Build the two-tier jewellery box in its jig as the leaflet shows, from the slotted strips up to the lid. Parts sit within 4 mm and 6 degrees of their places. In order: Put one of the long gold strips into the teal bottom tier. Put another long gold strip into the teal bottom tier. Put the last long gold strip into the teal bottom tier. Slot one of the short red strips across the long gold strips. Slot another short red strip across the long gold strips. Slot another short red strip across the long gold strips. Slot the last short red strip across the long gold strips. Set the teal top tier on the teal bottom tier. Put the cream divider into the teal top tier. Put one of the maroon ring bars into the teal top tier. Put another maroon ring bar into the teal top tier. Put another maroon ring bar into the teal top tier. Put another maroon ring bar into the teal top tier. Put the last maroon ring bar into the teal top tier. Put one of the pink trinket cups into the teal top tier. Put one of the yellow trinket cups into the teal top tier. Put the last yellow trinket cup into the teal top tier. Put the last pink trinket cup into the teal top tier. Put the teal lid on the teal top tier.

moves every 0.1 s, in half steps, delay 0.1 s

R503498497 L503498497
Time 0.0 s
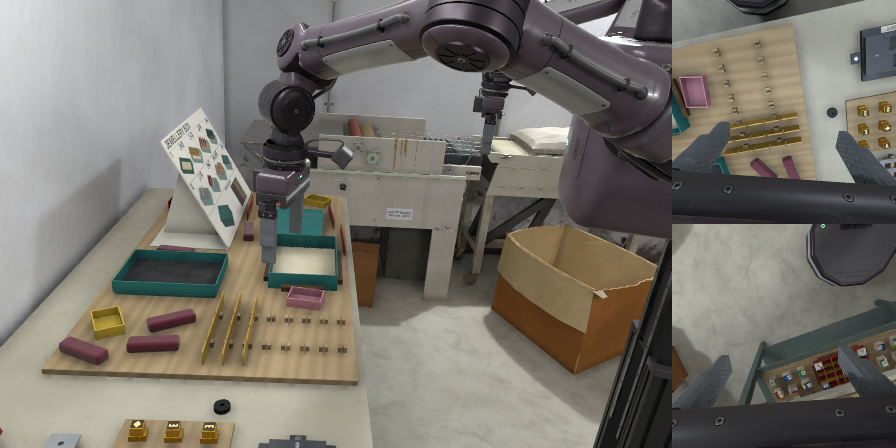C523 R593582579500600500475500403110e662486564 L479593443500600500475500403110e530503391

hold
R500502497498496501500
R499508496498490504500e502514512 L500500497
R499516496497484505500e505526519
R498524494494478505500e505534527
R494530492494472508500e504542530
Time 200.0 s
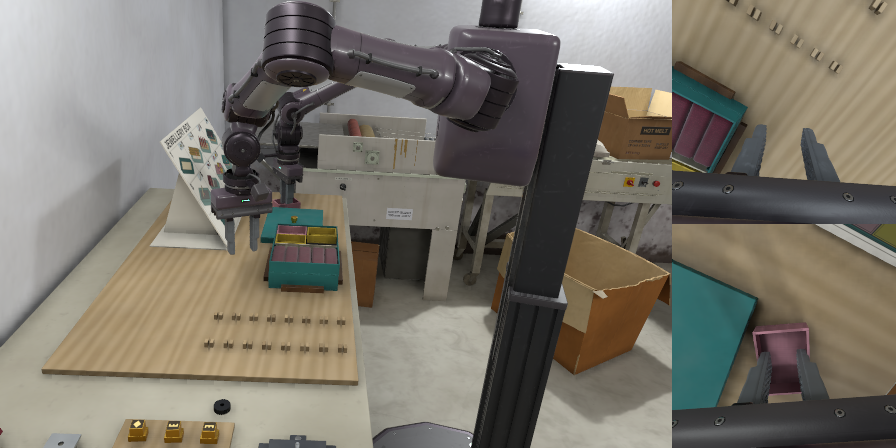C523 R465646628500600499450500587025e530537629 L454623496501600501411501454035e485517438

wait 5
L503500500
hold
L503500500
hold
hold
R503474497
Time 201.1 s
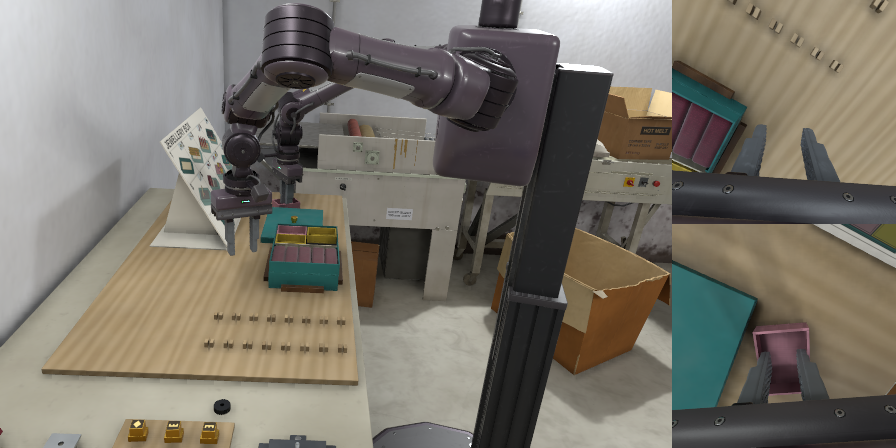C523 R465646629500600499450500587025e530537629 L454623497501600500411501454035e484517439

R503446497500502500500
R505418488500504500500
R512402474500508500500
R519404448502512499500
R526420424502514499500
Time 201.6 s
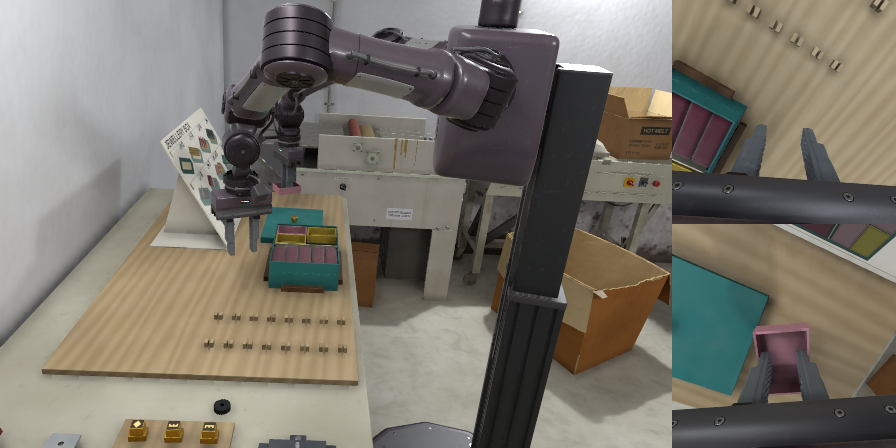C523 R466630626500600500453500588025e534528632 L454623497501600500411501454035e484517439

R530440405500516500500
R534460394499518498500
R536476390499518498500e483476483
R536486387500518500500e474472475
R538494386500520500500
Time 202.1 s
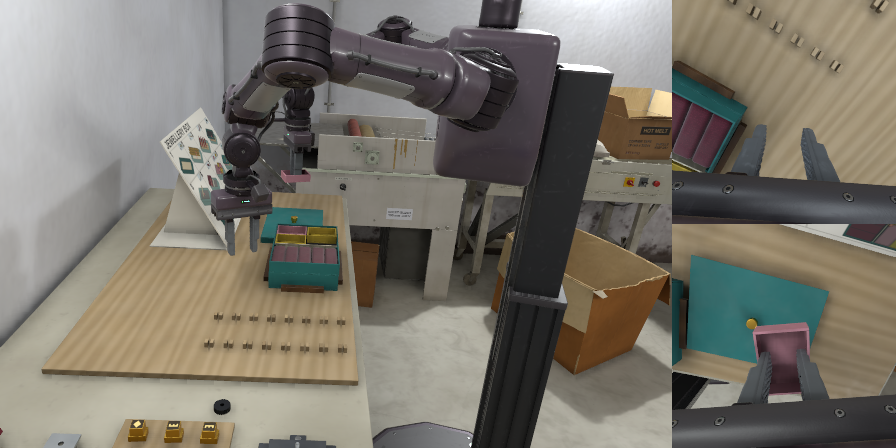C523 R474615600500600500468500595025e536521633 L454623497501600500411501454035e484517439

R536502384499520498500e458494462
R538510386499520498500e452490451
R538512388500518500500
R538518388500518500500
R536524390498516501500
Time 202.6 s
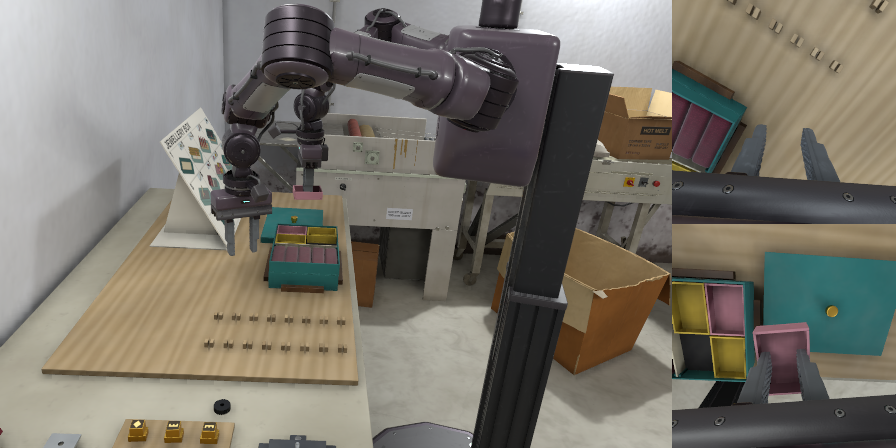C523 R484616568500600500485500599025e526518622 L454623497501600500411501454035e484517439

R535528395497514500500
R533530405499512498500
R526530424
R519528451500502500500
R509520477
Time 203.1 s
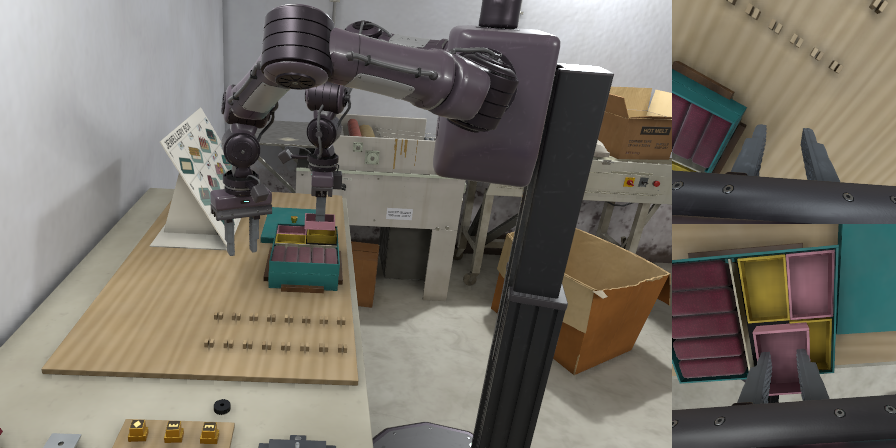C523 R492623543500600500497500600025e513526606 L454623497501600500411501454035e484517439

R505514496
hold
hold
hold
hold
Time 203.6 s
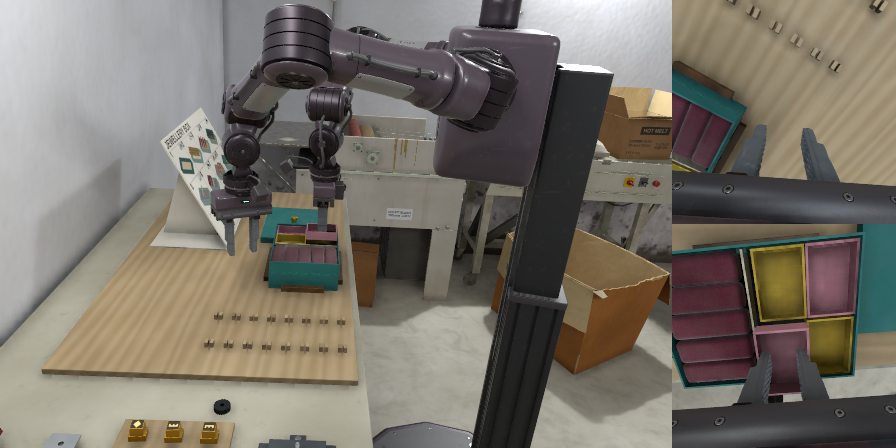C523 R494628538500600500497500600025e512529603 L454623497501600500411501454035e484517439

R503504500
R504514502498500501500
R504524502
R504530502
R504528502
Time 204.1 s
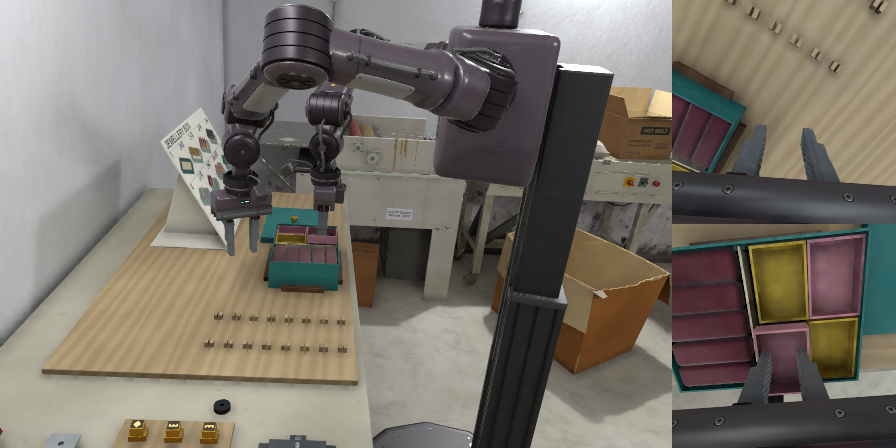C523 R494630538500600499497501600025e512531603 L454623496501600500411501454035e484517439

R505522503500500500490
R503512503e496500495
R501504502e498494494
Re497498497
hold
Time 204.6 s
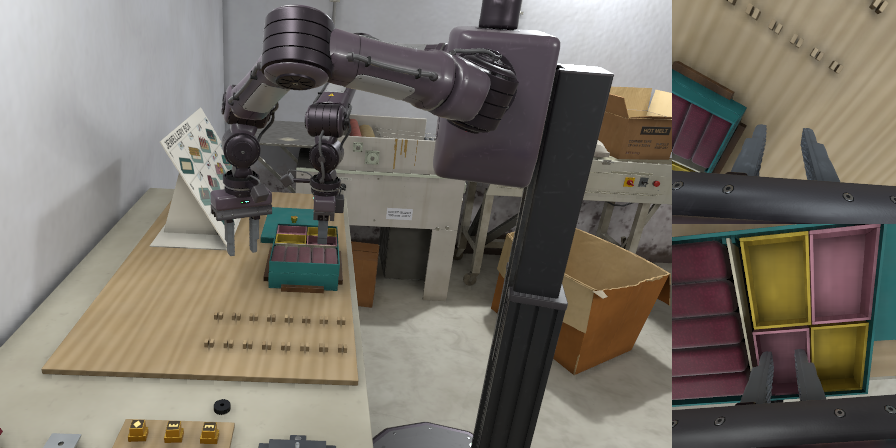C523 R494636538500600500497500600022e511533602 L454623497501600500411501454035e484517439

hold
hold
hold
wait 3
R503500503
hold
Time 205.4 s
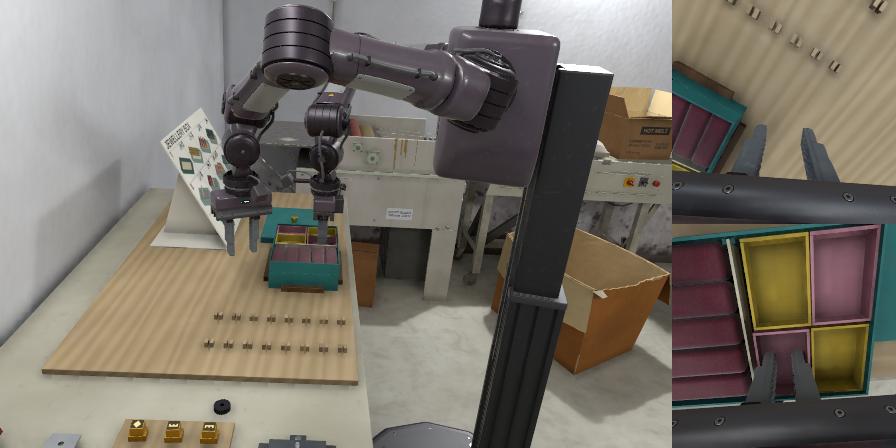C523 R494636538500600500497500600015e511533602 L454623497501600500411501454035e484517439

hold
hold
R501472502
R499444508
R489434540
R474440576500500500515
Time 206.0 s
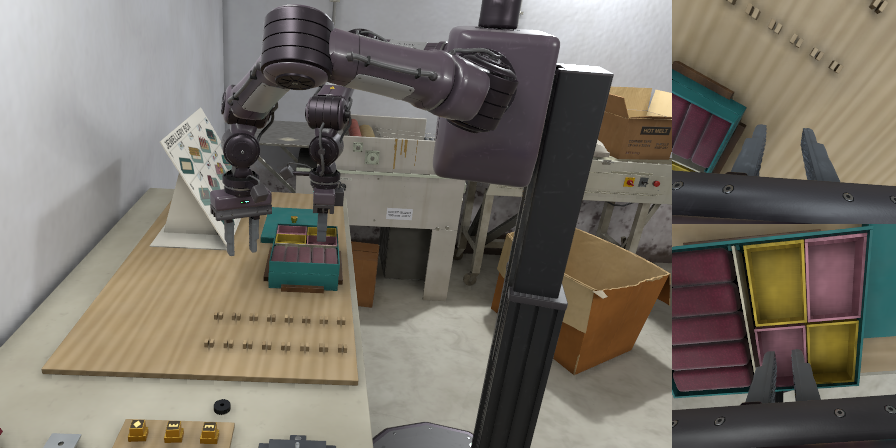C523 R494630539500600499497501600015e512529604 L454623497501600500411501454035e484517439

R462458602
R458478615
R458494618500502500500
R456506617
R458520613
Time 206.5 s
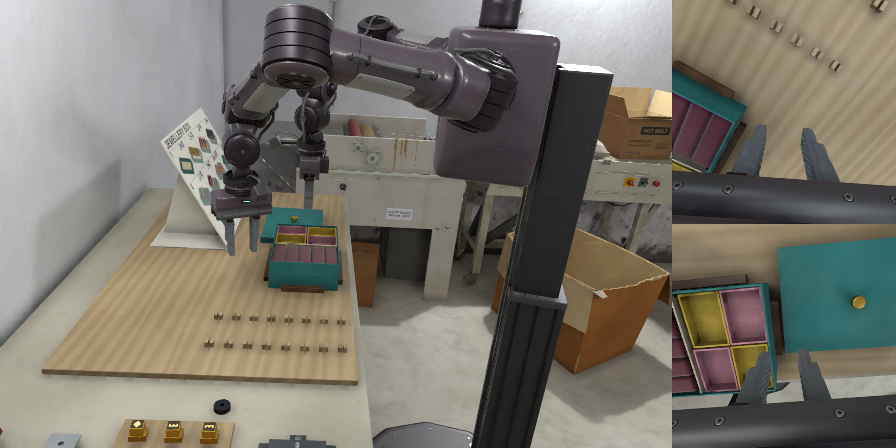C523 R483621566500600499498501600030e524522621 L454623497501600500411501454035e484517439

R464532600e517510520
R476542572503502500500e502516506
R485544541e493518495
R496534517e491518492
R500514503
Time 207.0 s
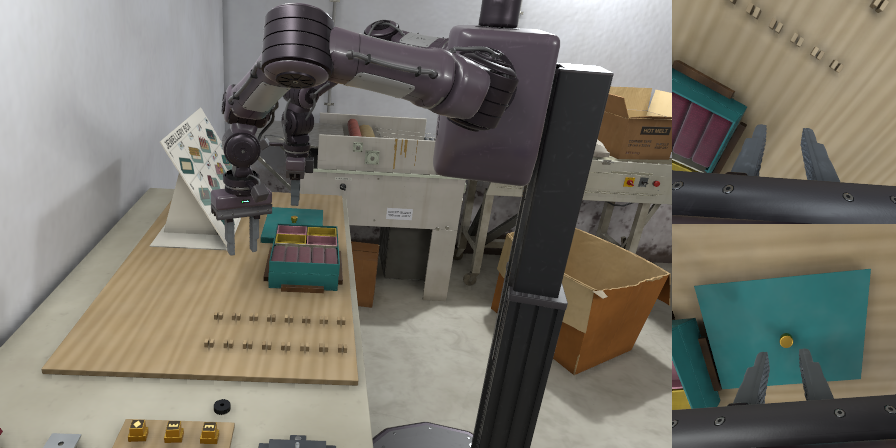C523 R474631590500600500499500600030e528525626 L454623497501600500411501454035e484518439

hold
hold
R503500497
R502500499
R502504499
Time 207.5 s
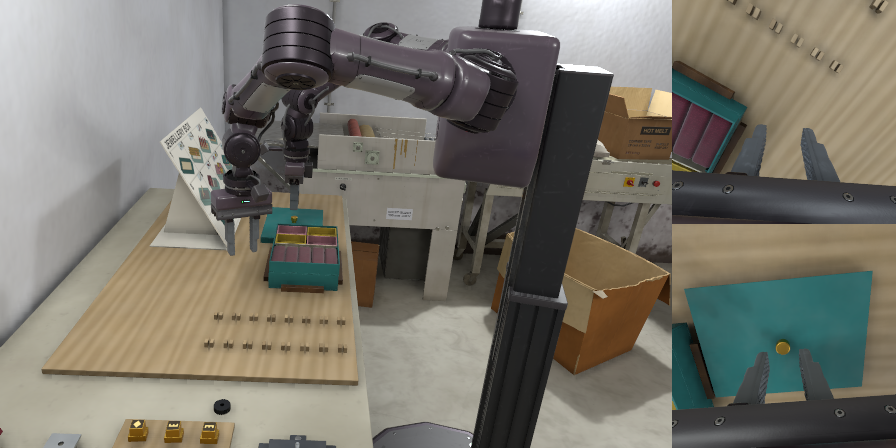C523 R474633590500600500499500600030e528527626 L454623497501600500411501454035e484518439

R503524497
R506546498
R504544499
R502530499498498501470
R503514500
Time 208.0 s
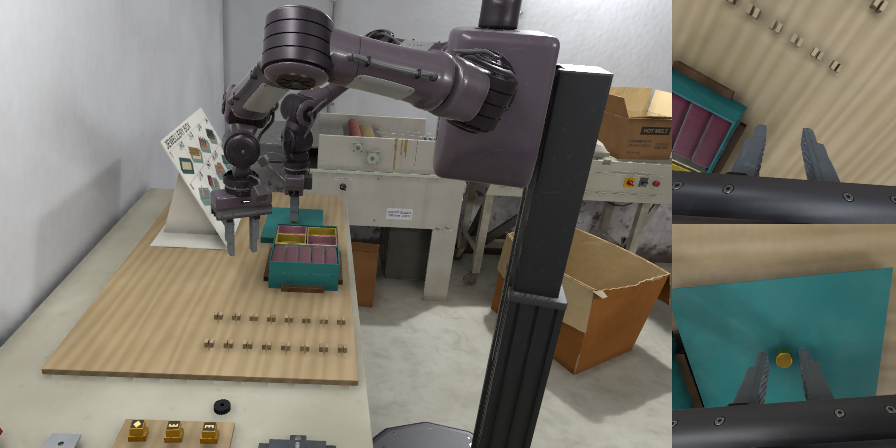C523 R474641590500600500499500600030e526531625 L454623497501600500411501454035e484518439

R503504500500500500500
hold
hold
hold
hold
hold
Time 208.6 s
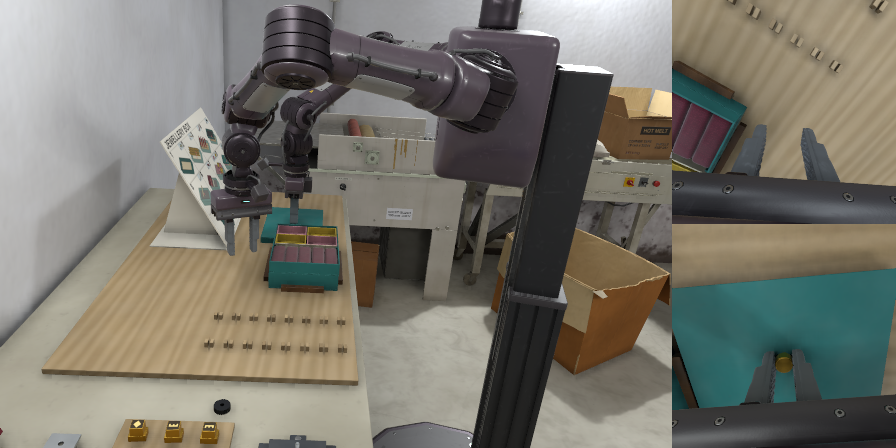C523 R474643590500600500498500600017e526532625 L454623497501600500411501454035e484518439

R502472499
R503442497
R505412488
R510394474499500498500
R515394449497500497500e497450490
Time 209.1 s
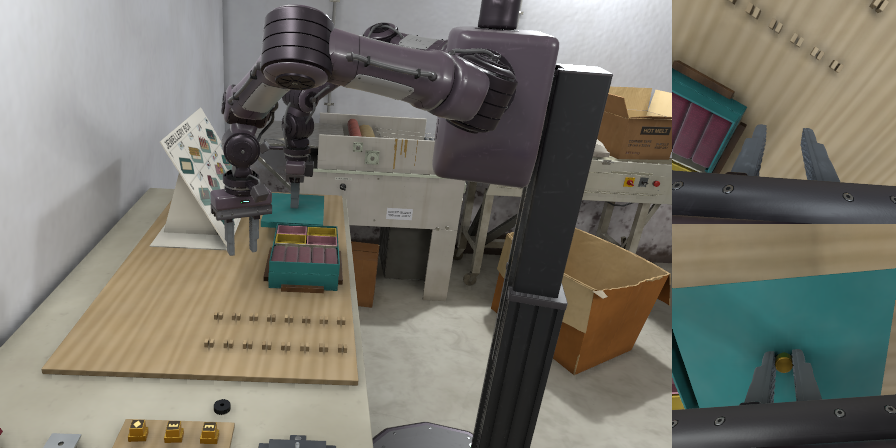C523 R474628588500600500499500600017e528527627 L454623497501600500411501454035e484518439

R522412422499498496500e483454473
R525446399499498496500
R528480383e457488445
R528510383497500497500e451494434
R527532395497498497500e453510437
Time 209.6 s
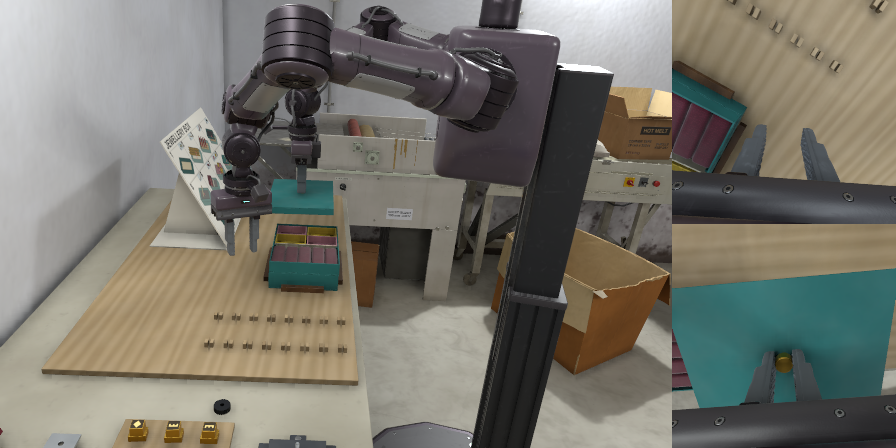C523 R480613566503600498498502600017e523517619 L454623497501600500411501454035e484517439

R523540421
R515538452
R506528479
R505514496
R503504503
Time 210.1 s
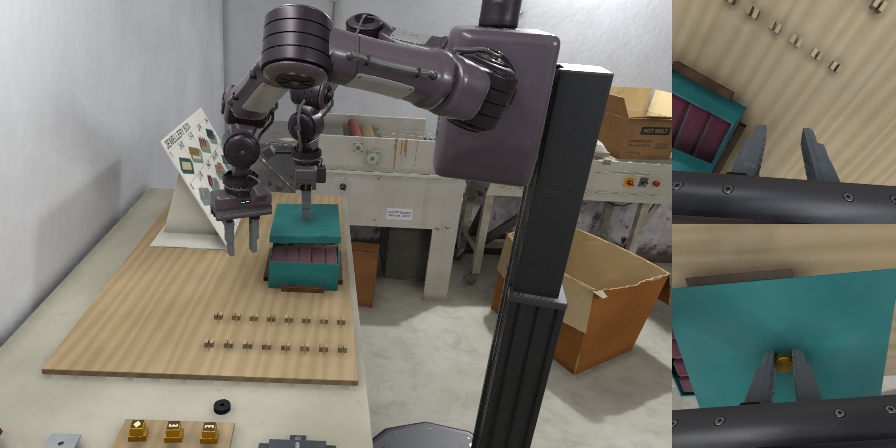C523 R484623547504600498497503600017e515521607 L454623497501600500411501454035e484517439

R503500503
hold
hold
R503498472
R502500446
R502500436500500500500
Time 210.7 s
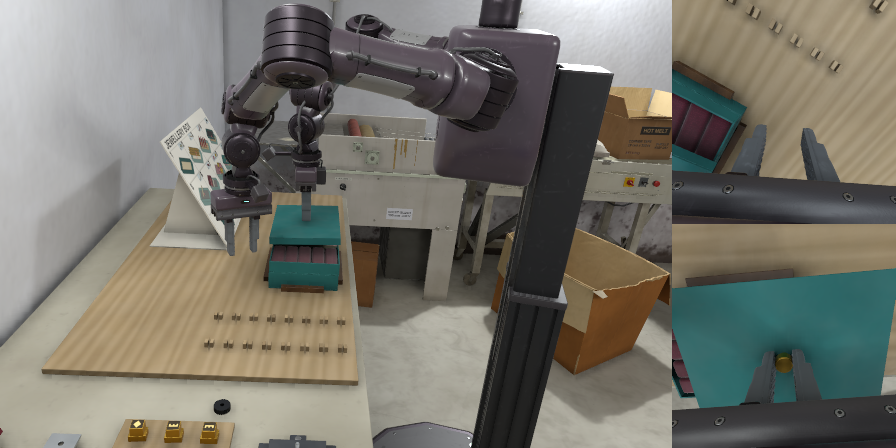C523 R484623547504600497497503600017e514522605 L454623497501600500411501454035e484517439

R501500439
R503500463
R504502492
R503502503
hold
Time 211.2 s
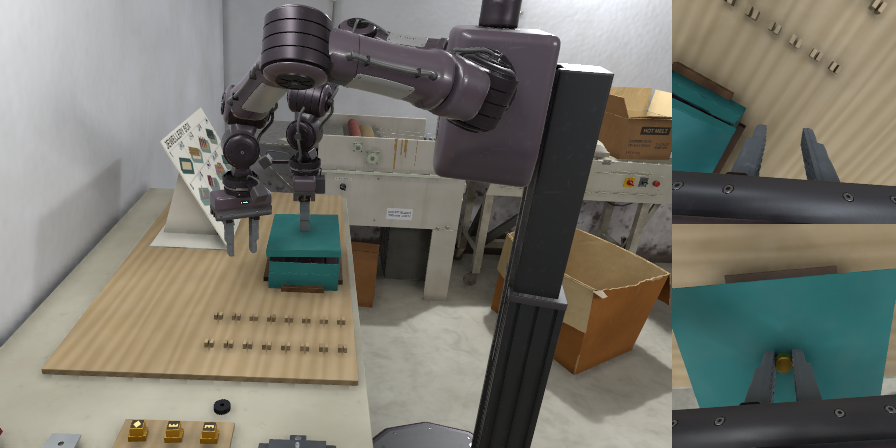C523 R484624532504600497497503600017e510524596 L454623496501600501411501454035e484517439

hold
hold
hold
R504498502
hold
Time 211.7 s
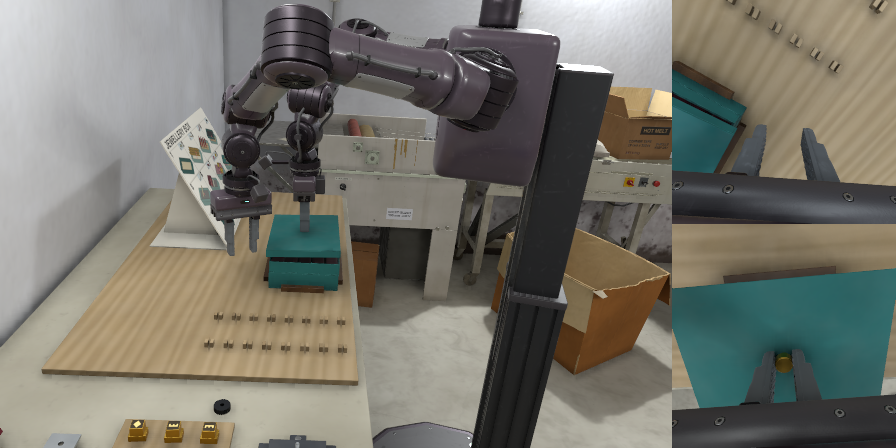C523 R484624533504600497497503600017e510524596 L454623497501600500411501454035e484517439

R503502503
R501504502
R503508500
R504508502
R506508501
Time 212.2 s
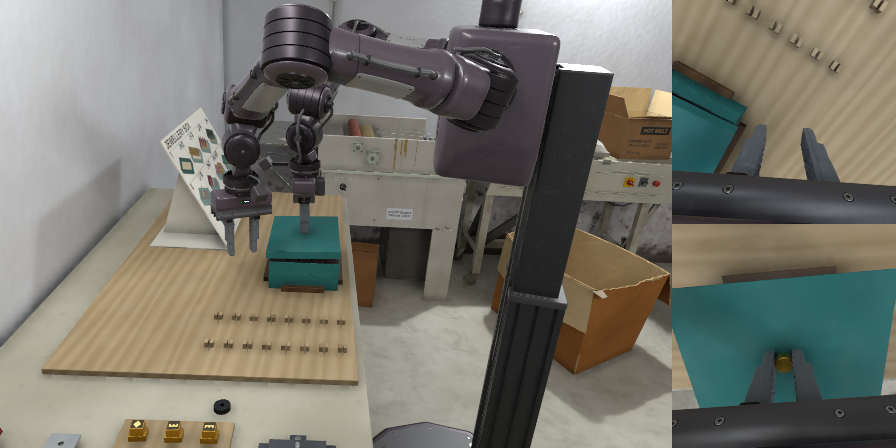C523 R484625533504600497497503600017e510525596 L454623497501600500411501454035e484517439

R507502496
R509500495
R507500496501500502500
R506504498501500504500
R504504499502500506500
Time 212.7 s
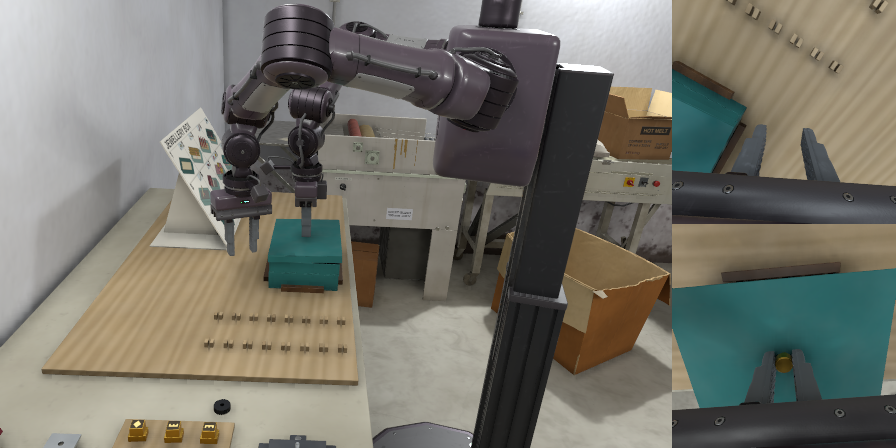C523 R485627532504600497497503600017e509526595 L454623497501600500411501454035e484517439

R504506499504500505500
R503508500
R504508502
R503510503
R503508503
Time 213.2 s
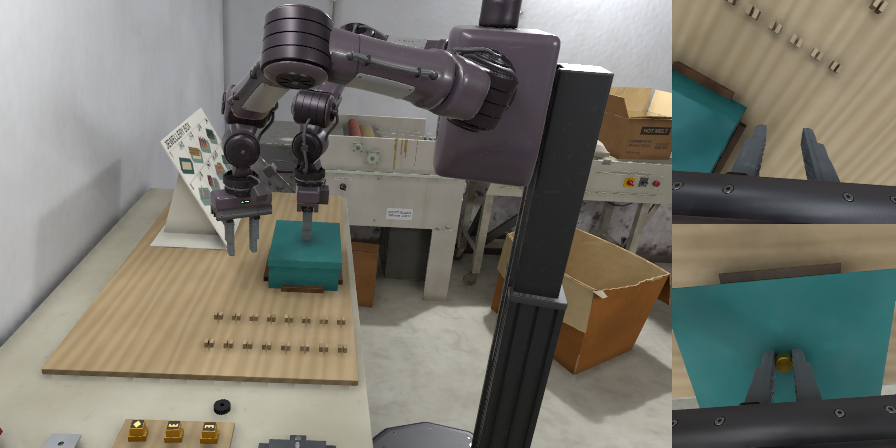C523 R485629532500600500497500600017e509527594 L454623496501600500411501454035e484517439

R503504503
hold
hold
R501502502500500500510
R501502502500500500509
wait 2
